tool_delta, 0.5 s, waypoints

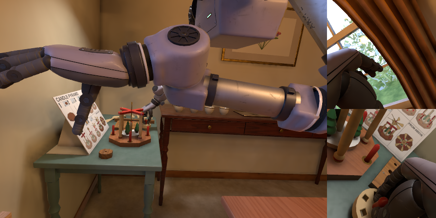R -97 347 1198, 0 100 0, -97 0 -24, 7, tips 15 34 124, 21 56 126, 5 55 125, -11 40 64, -27 38 58. L -175 64 261, -61 79 -1, 76 58 29, 96, tips 15 12 123, 26 -105 124, 5 -106 125, -16 -106 122, -40 -102 103. Base. Camera 406, 2 20 98, 100 -7 0

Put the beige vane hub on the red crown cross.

R499532462499500499493t501510497i499493498m500495497r500501494l500500496 L500500500 B500500500
